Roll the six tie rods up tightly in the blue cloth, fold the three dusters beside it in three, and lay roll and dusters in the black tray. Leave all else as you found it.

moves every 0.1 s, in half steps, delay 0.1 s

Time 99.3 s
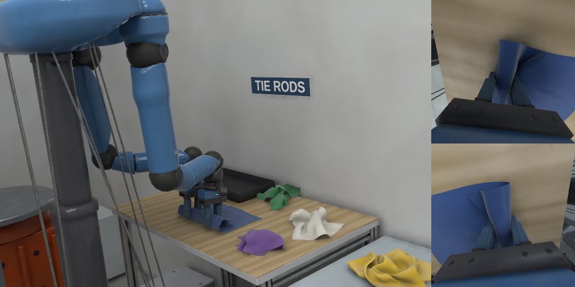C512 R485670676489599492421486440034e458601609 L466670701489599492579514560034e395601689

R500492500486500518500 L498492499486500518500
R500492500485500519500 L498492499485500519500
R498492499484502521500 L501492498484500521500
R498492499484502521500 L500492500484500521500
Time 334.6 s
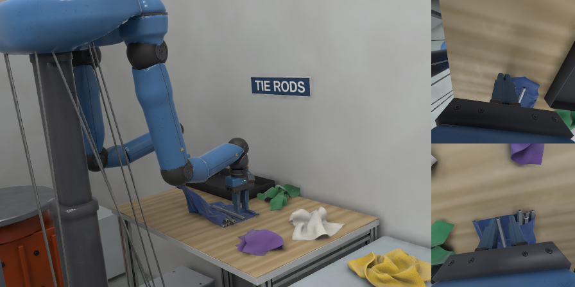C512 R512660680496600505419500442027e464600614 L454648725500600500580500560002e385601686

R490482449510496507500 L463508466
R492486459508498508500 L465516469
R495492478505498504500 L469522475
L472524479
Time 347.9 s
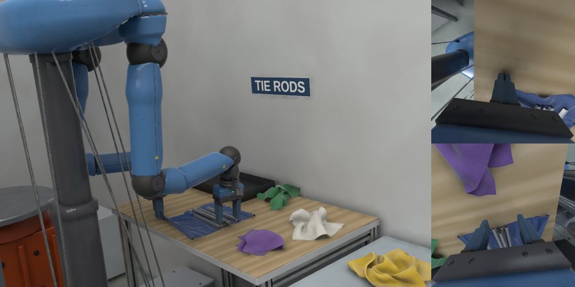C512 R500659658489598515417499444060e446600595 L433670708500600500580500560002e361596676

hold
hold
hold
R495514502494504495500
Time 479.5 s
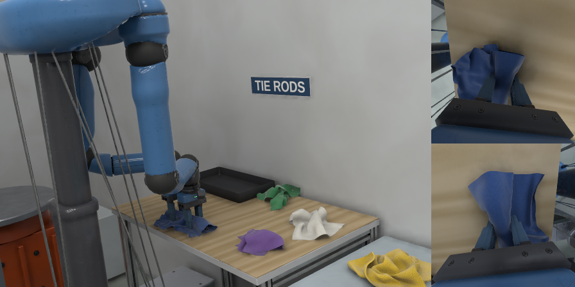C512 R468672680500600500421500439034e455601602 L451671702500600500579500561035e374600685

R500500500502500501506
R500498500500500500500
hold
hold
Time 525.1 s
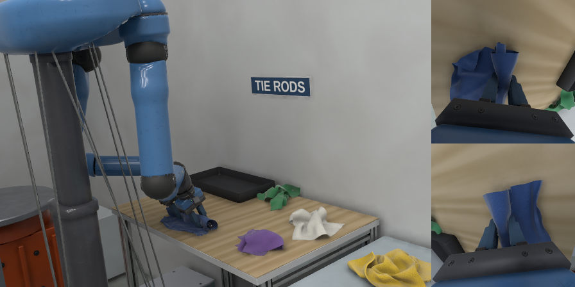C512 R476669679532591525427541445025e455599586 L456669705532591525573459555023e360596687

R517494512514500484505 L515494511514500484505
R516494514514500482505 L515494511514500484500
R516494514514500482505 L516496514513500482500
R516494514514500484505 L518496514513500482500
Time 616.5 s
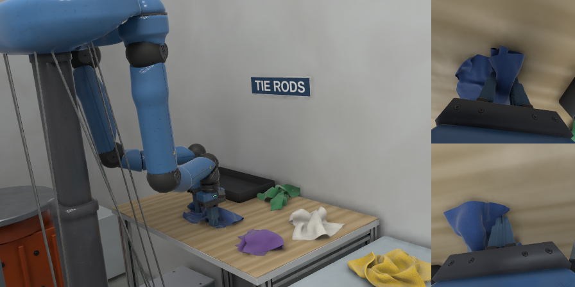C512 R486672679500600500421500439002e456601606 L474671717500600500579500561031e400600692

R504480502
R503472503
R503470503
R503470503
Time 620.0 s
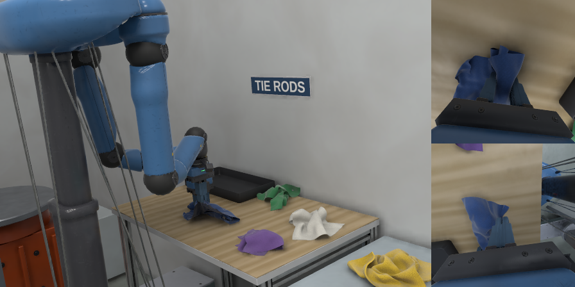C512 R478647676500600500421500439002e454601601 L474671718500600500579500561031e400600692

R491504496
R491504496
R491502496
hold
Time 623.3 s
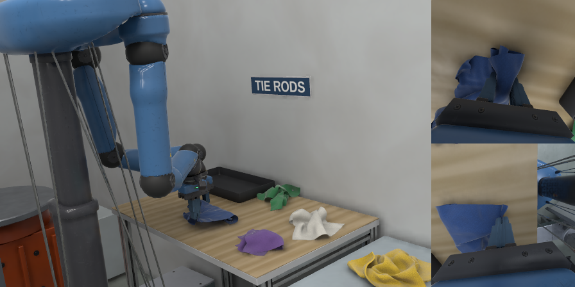C512 R471661671500600500421500439002e453601593 L474671717500600500579500561031e400600692

R500520500
R500518500
R502518501
R502518501
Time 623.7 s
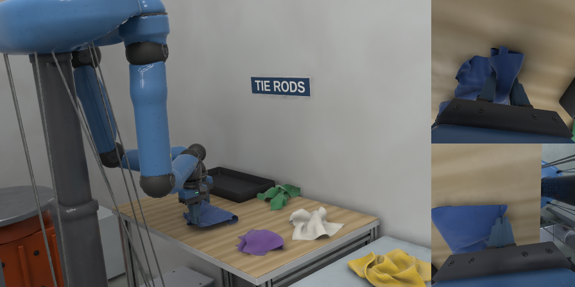C512 R471665671500600500421500439002e453601593 L474671717500600500579500561031e400600692

R503516503
R503516503
R503516503
hold
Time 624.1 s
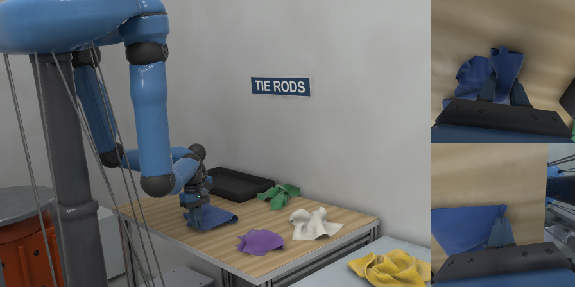C512 R471669671500600500421500439002e453601594 L474671717500600500579500561031e400600692

R500502500
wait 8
R502500501500500500520
hold
R500500500
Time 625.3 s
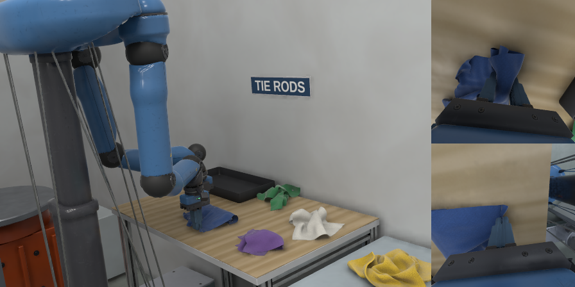C512 R471671671500600500421500439002e453601594 L474671717500600500579500561031e400600692

hold
hold
hold
hold
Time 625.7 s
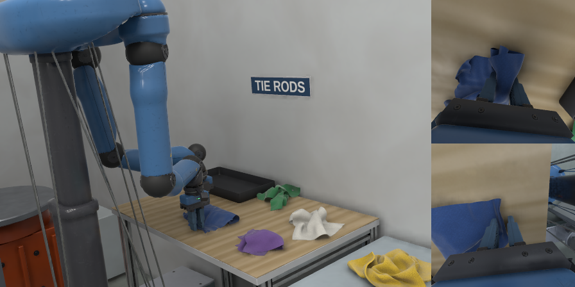C512 R471671671500600500421500439022e453601594 L474671717500600500579500561031e400600692

hold
R500496500500500500504
R500484500
R502472501500500500508
R503468503
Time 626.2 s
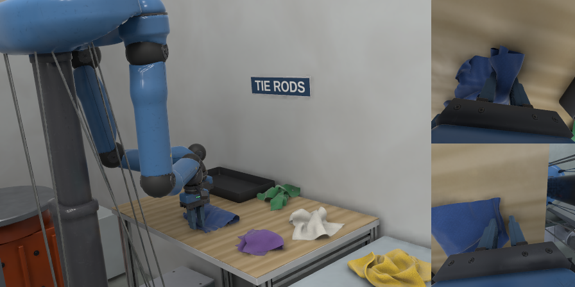C512 R471668671500600500421500439030e453601594 L474671717500600500579500561031e400600692

R506468507500500500510
R516466518
R527466527500500500511
R534470532
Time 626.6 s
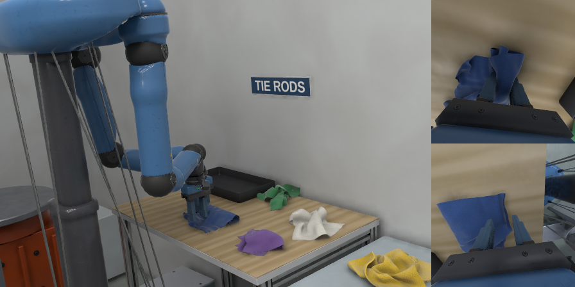C512 R473662673500600500421500439040e453601596 L474671717500600500579500561031e400600692

R538476539500500500506
R541486540
R546494540498500499506
R547498538
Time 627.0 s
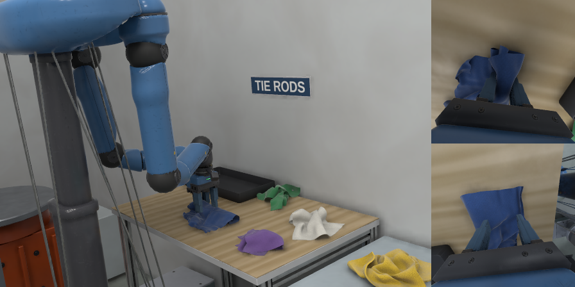C512 R483656682500600500421500439063e456601605 L474671717500600500579500561031e400600692

R545502537500500500505
R539506535
R532510527
R519516515
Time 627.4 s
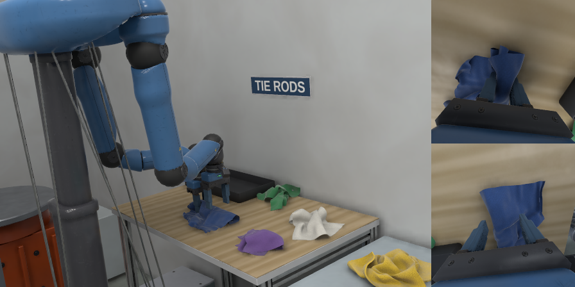C512 R491657690499600500421499439068e461600616 L474671718500600500579500561031e400600692

R506518505
R501512503
hold
hold
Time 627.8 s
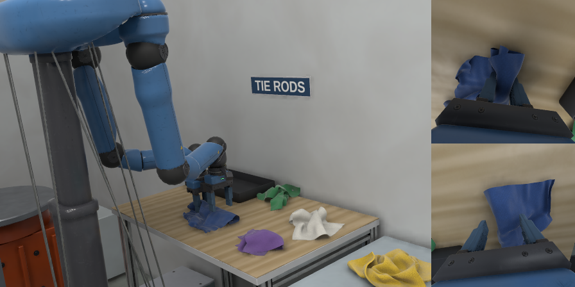C512 R494661692500600500421499439068e462600619 L474671717500600500579500561031e400600692

hold
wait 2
R500504500500500500495
R502510501
R502514501
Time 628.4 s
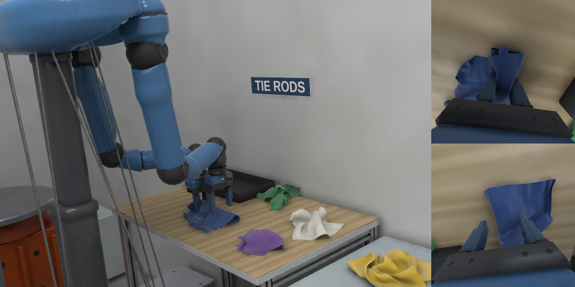C512 R494661692500600500421500439068e462600619 L474671717500600500579500561031e400600692

R500516500
R500516500
R500516500500500500495
R500516500
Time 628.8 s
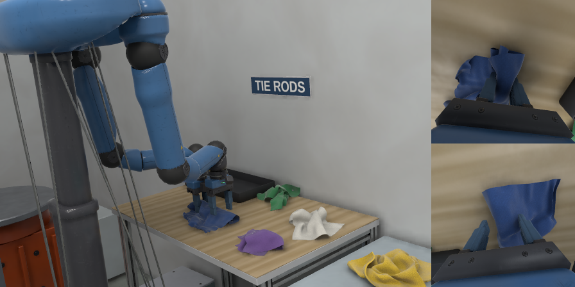C512 R494665692500600500421500439058e462599619 L474671718500600500579500561031e400600692

R500516500
R500516500
R502516501
R500516500
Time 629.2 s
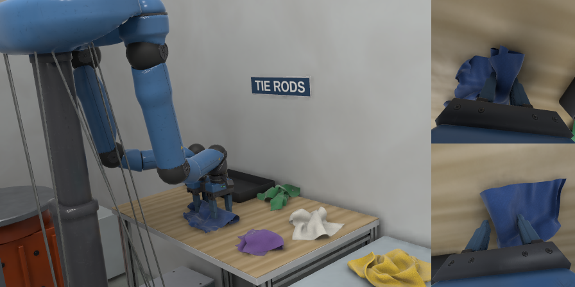C512 R494668692500600500421500439058e462599619 L474671717500600500579500561031e400600692

R500516500500500500497
hold
R500502500
hold
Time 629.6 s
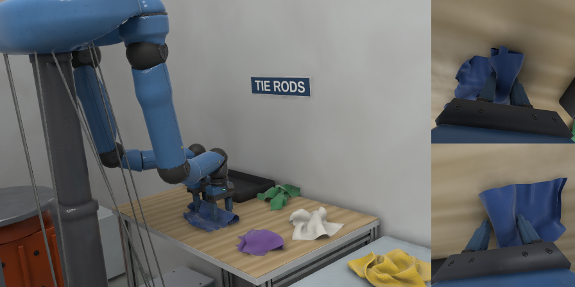C512 R494671692500600500421500439057e462599620 L474671718500600500579500561031e400600692

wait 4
R500500500500500500494
hold
hold
R502500501
hold
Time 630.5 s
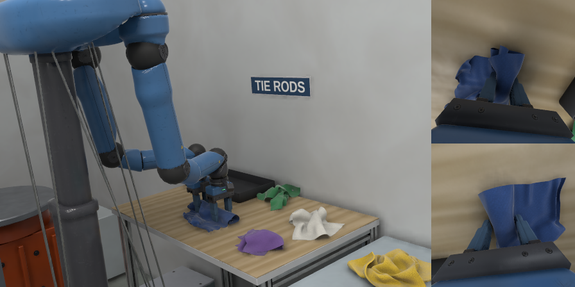C512 R494671692500600500421500439049e462599620 L474671717500600500579500561031e400600692

hold
R499500502500500500495
hold
hold
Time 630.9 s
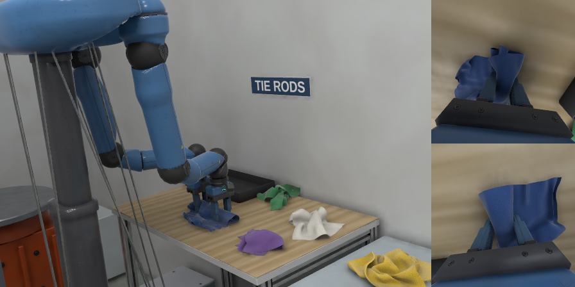C512 R494671692500600500421500439044e463599620 L474671718500600500579500561031e400600692

R502500501500500500495
hold
R502500501500500500495
hold
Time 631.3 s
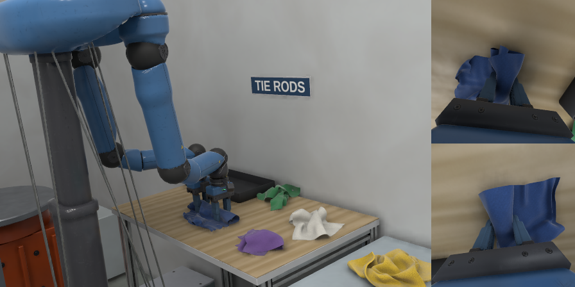C512 R494671692500600500421500439035e463599620 L474671718500600500579500561031e400600692

R502500501500500500495
hold
hold
R500500500500500500495
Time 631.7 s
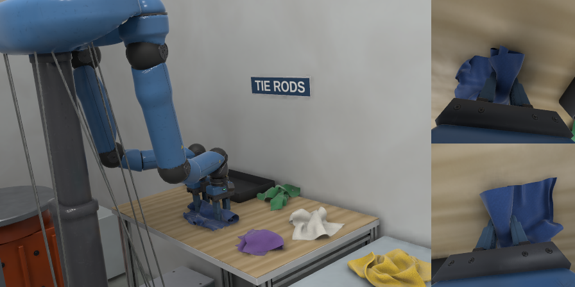C512 R494671692500600500421500439032e463599620 L475671718500600500579500561031e400600692

hold
R502502501
hold
R500502500500502500495
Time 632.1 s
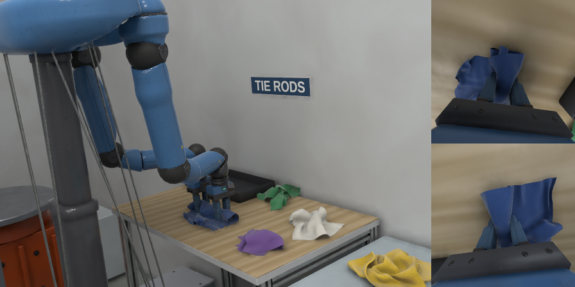C512 R494671692500600500421500439031e463599620 L475671718500600500579500561030e400600692

hold
R500502500500500500500
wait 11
R500502500500500500507 L500502500500500500507
hold
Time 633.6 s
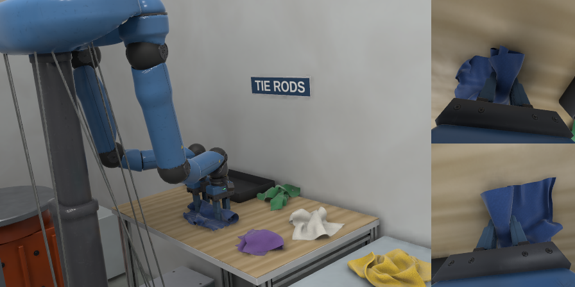C512 R494671692500600500421500439030e463599620 L475671718500600500579500561030e400600692

hold
L500500500
R500498500 L500498500
R500496500 L500496500
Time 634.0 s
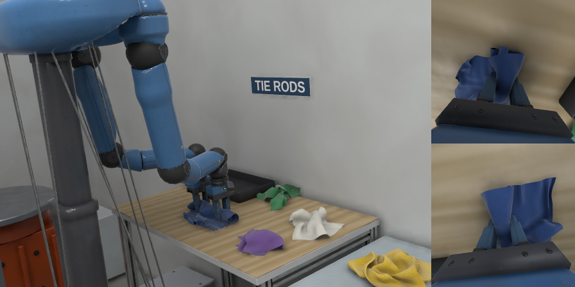C512 R494671692500600500421500439031e463599620 L474671717500600500579500561031e400600692

R500496500 L500496500
R500496500 L500496500
R500494500 L500494500
R500494500 L500494500
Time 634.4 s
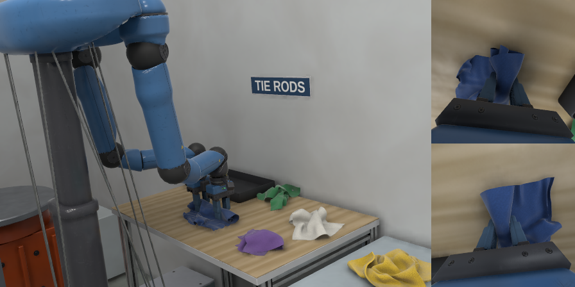C512 R494670692500600500421500439030e462599620 L475670718500600500579500561031e399600692

R500494500 L498494499
R500494500 L498494499
R500494500 L500494500
R500494500
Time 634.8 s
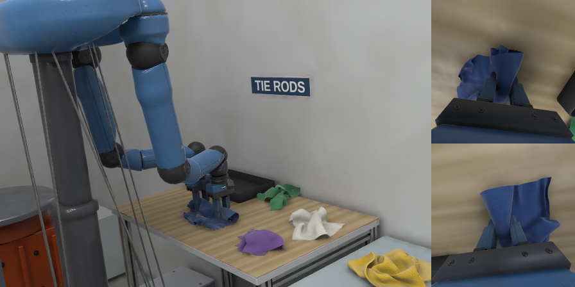C512 R494669692500600500421500439030e462599620 L474669717500600500579500561030e399600692

hold
L500498500
hold
hold
hold
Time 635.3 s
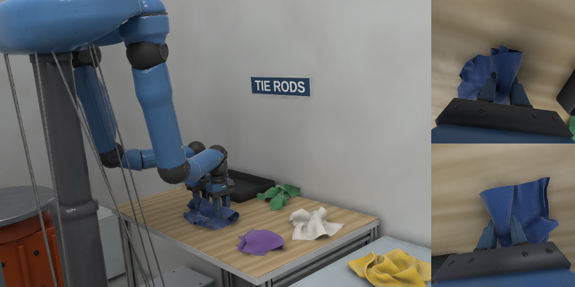C512 R494668692500600500421500439030e462599620 L474669718500600500579500561030e399600692

hold
hold
hold
hold
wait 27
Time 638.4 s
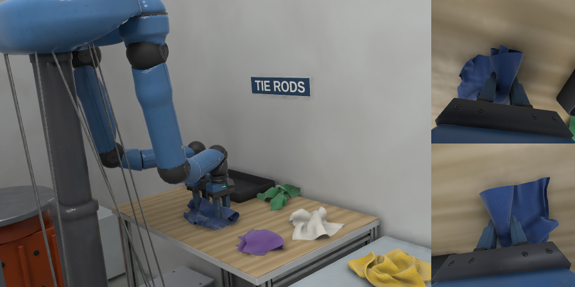C512 R494668692500600500421500439030e462599620 L475669718500600500579500561030e399600692

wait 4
R500492500 L500492500
R500484500 L502484501
R502482501 L501482503
R502482501 L501482503
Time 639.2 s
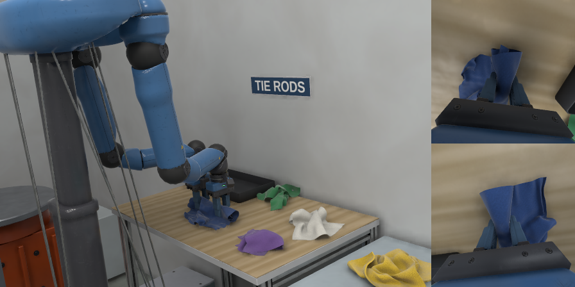C512 R494667692500600500421500439030e462599620 L475667718500600500579500561030e399600692

R501482503 L501480503
R501482503 L501480503
R500480504500500500497 L500480504500500500507
R499482506 L499482506
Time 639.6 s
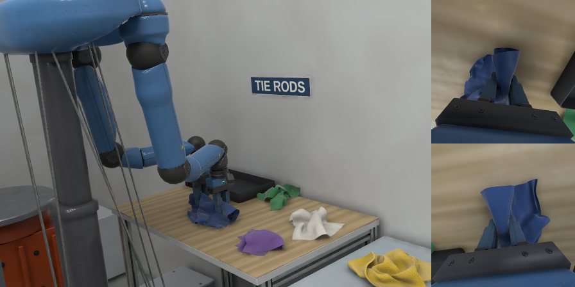C512 R495663693500600500421500439027e463599620 L475663718500600500579500561028e399600692

R500484509 L499484508
R499482513 L499482513
R496478520500500500497 L498480519
R496482520 L495484517
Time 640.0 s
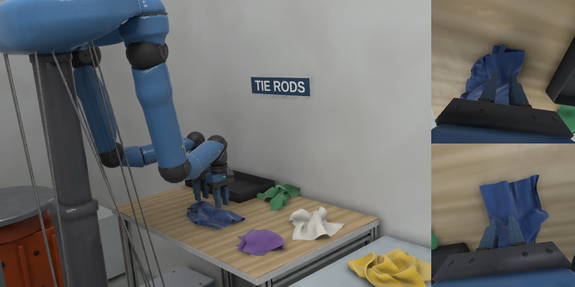C512 R495659695500600500421500439025e463599621 L475659720501600500579499561027e400600692

R498492510500500500497 L496492509
hold
L501500498499500502497
L501500498
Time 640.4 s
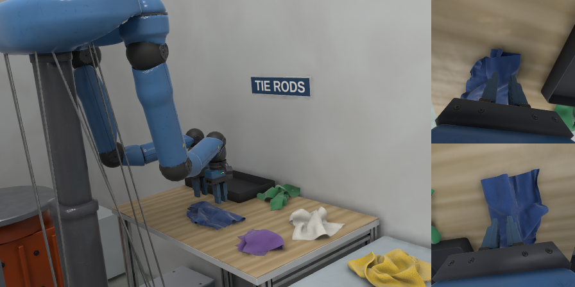C512 R494657698500600500421500439019e464598624 L474657723500600500579500561025e400600693

L500500500500500500497
hold
R500500500500500500540 L500500500500500500540
R500500500500500500540 L500500500500500500540
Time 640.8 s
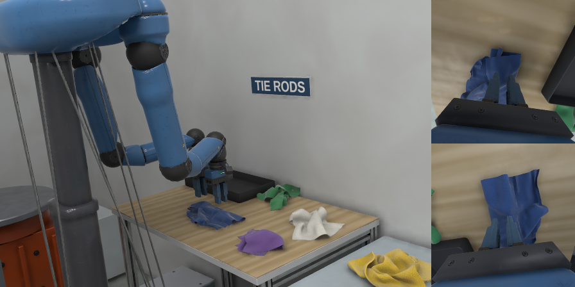C512 R494657698500600500421500439019e464598624 L474657723500600500579500561019e400600693

R500500500500500500540 L500498500500500500540
R500498500500500500540 L500498500500500500540
R500498500500500500540 L500500500500500500540
R500500500500500500538 L500500500500500500540
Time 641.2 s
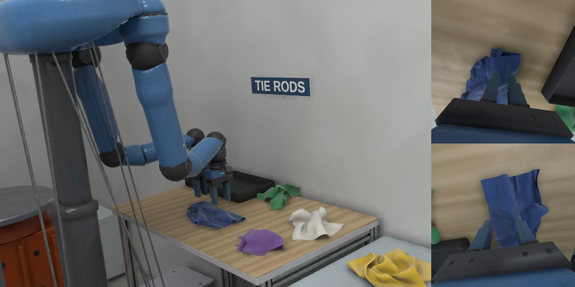C512 R494657698500600500421500439056e464598624 L474657723500600500579500561030e400600693

L498500499500500500540
L498500499500500500535
hold
hold
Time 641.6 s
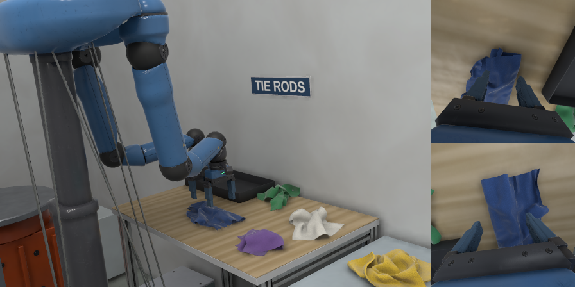C512 R494657698500600500421500439094e464598624 L474657723500600500579500561064e400600693

hold
hold
hold
R499504497 L503504497
R499510497 L505510494
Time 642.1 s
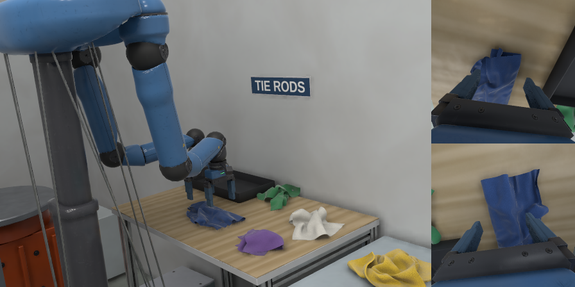C512 R494657698500600500421500439094e464598624 L474657723500600500579500561094e400600693

R502514496 L508512492
R503514497 L508514492
R502514496 L506514492
R502514496 L505514494
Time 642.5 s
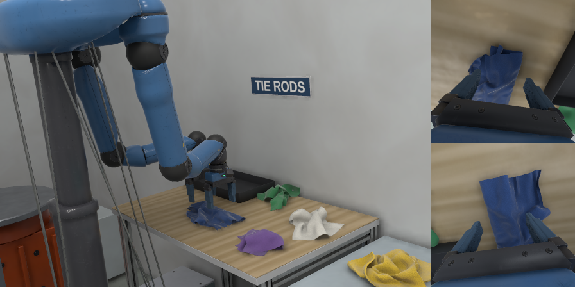C512 R494660697500600500421500439094e464598623 L476660721500600500579500561094e401600693

R502514496 L507514494
R501516498 L507512494
R501516498 L503514497
R500516500 L501516498
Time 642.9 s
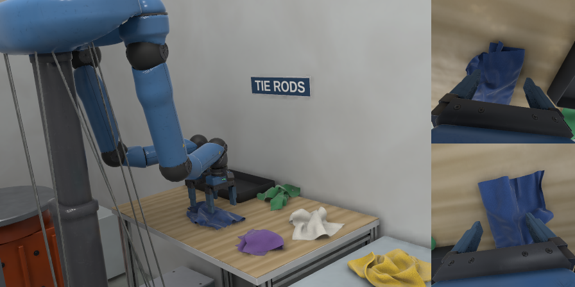C512 R495663696500600500421500439094e464599623 L477663720500600500579500561094e402600693

R500516500 L498516499
R498516499 L500516500
R500516500 L500516500
R500516500 L500516500
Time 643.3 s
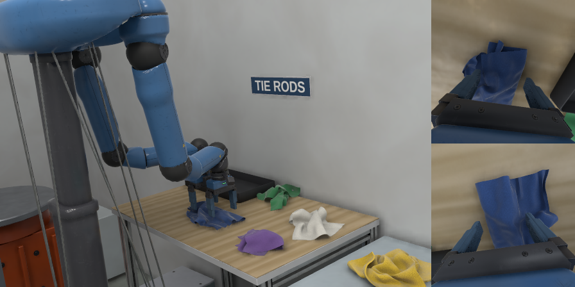C512 R495667696500600500421500439094e464598623 L477667720500600500579500561094e402600693

R500514500 L500516500
R500516500 L500516500
R500510500 L498510499
hold
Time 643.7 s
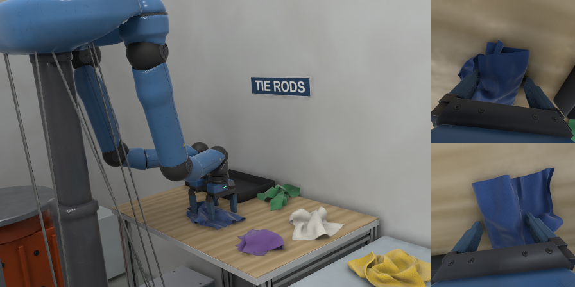C512 R495671696500600500421500439094e464598624 L477671720500600500579500561094e403600693

hold
hold
hold
hold
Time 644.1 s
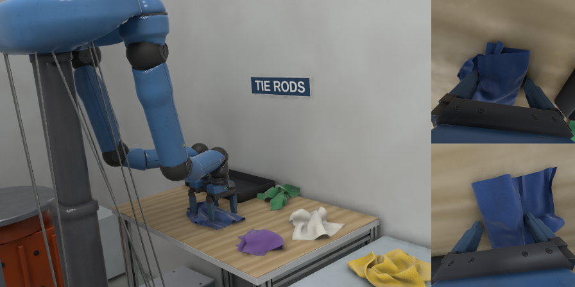C512 R495671696500600500421500439094e464598624 L477671720500600500579500561094e403600693

R498500499500500500495 L498500499500500500495
R496500498 L497500497
R495500496 L497498497
R497498497500500500495 L497498497500500500495
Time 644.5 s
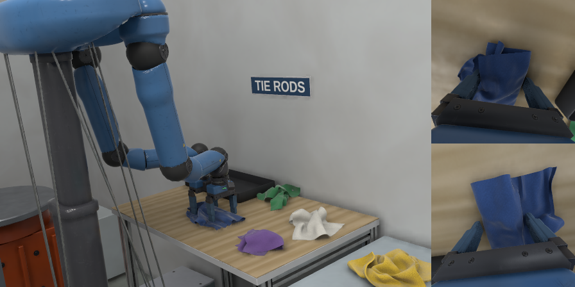C512 R494671696500600500421500439091e464598623 L477671719500600500579500561089e402600693

R496498498500500500495 L495500498
R496500498500500500495 L495500498500500500495
R495500496500500500495 L497500497
R495500496500500500495 L495498496500500500495
